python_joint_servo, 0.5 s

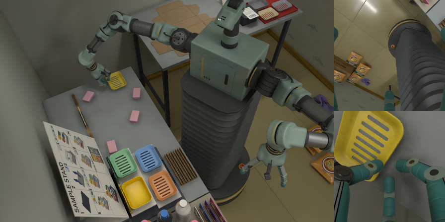R joints 48 87 -91 67 130 -79 22, 199 -674 37, -27 13 -96, 86 -42 -29, 21, tips 0 -19 147, 16 10 146, -16 9 147. L joints 112 73 -86 124 -121 137 -41, 343 359 378, 0 1 -100, 72 -70 -1, 142, tips 0 82 147, 71 -41 147, -71 -41 147. Torso joints 454. Base. Camera 913 393 1419, -44 -37 -82, -60 80 -4
right.servo_j([0.831, 1.517, -1.585, 1.167, 2.268, -1.380, 0.382])
right.gripper.move(0.021)
right.move_thumb(0.000, -0.019, 0.147)
right.move_index(0.016, 0.010, 0.146)
right.move_middle(-0.016, 0.009, 0.147)
left.servo_j([1.962, 1.268, -1.497, 2.164, -2.118, 2.392, -0.720])
left.gripper.move(0.142)
left.move_thumb(0.000, 0.082, 0.147)
left.move_index(0.071, -0.041, 0.147)
left.move_middle(-0.071, -0.041, 0.147)
torso.move(0.454)
base.move(0.000, 0.000, 0.000)

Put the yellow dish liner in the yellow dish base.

right.servo_j([0.777, 1.485, -1.611, 1.137, 2.277, -1.294, 0.329])
